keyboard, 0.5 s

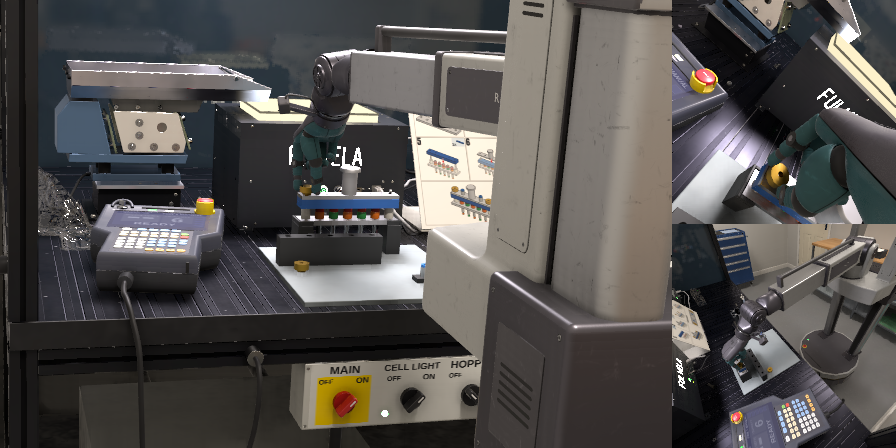R -25 381 1851, 1 100 0, -28 0 96, 0, tips 2 36 122, 28 59 122, 6 35 83, -9 30 76, -17 31 65. Base. Camera 509, 1 23 97, 100 -6 0

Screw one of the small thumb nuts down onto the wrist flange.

> thumb 7 -1 -1 index -2 2 0
